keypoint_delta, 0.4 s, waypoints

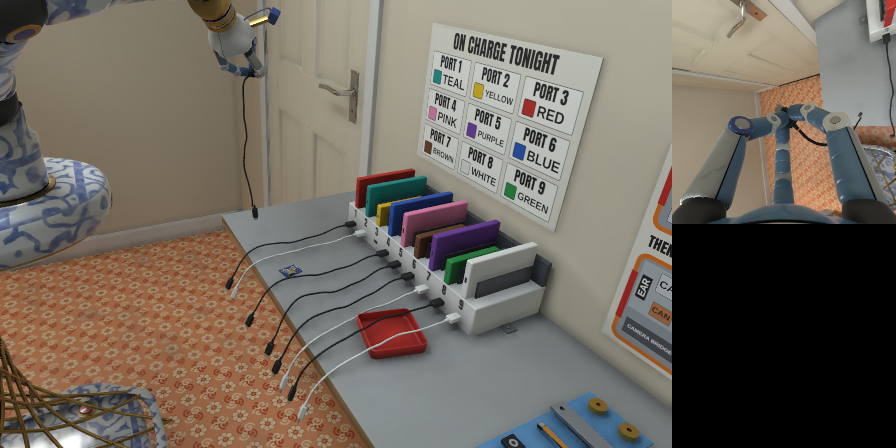R -167 219 1077, 24 71 67, -24 71 -66, 5, tips 0 -2 144, 14 6 146, -14 6 146. Base. Camera 1367, 2 47 88, 100 -4 0

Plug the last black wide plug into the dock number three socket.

R501503394463502506471495512t500501499i490498496m510498496 B500500500
